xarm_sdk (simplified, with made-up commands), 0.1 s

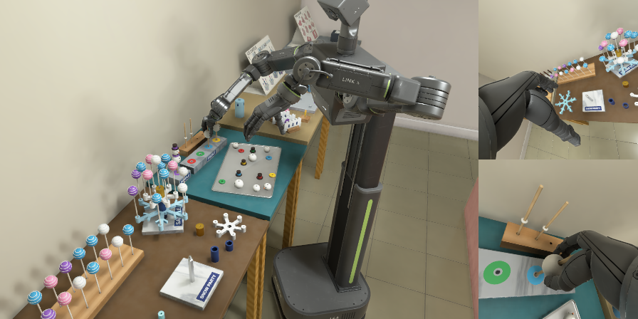R 515 -406 98, 3 2 -100, 40 -92 -1, 37, tips 13 15 104, 20 64 105, 5 64 105, -9 36 47, -19 35 43. L 427 376 532, 0 0 -100, -100 0 0, 81, tips 13 10 103, 18 -89 104, 3 -90 105, -11 -90 102, -24 -88 86. Base. Camera 656 1268 1058, -15 -82 -56, -99 17 0
right.set_servo_cartesian([515.1, -405.9, 98.4, -179.4, -2.1, 23.6])
right.set_gripper_position(388)
right.move_thumb(12.5, 14.8, 104.3)
right.move_index(20.3, 64.3, 105.3)
right.move_middle(4.6, 64.2, 105.1)
right.move_ring(-9.0, 35.7, 46.8)
right.move_little(-18.5, 35.5, 42.8)
left.set_servo_cartesian([427.4, 375.7, 531.8, 180.0, -0.1, -89.9])
left.set_gripper_position(850)
left.move_thumb(12.6, 10.4, 103.3)
left.move_index(17.8, -89.1, 104.2)
left.move_middle(3.4, -89.6, 105.2)
left.move_ring(-10.6, -90.1, 102.1)
left.move_little(-23.7, -87.9, 85.7)
base.move(0.0, 0.0, 0.0)

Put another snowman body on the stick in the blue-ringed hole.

right.set_servo_cartesian([515.2, -406.0, 98.3, -179.5, -2.1, 23.6])
right.set_gripper_position(517)
right.move_thumb(12.5, 6.8, 104.4)
right.move_index(20.3, 72.3, 105.3)
right.move_middle(4.6, 72.2, 105.1)
right.move_ring(-9.0, 35.7, 48.8)
right.move_little(-17.5, 33.5, 44.8)
left.set_servo_cartesian([427.2, 375.8, 531.9, 180.0, 0.0, -89.9])
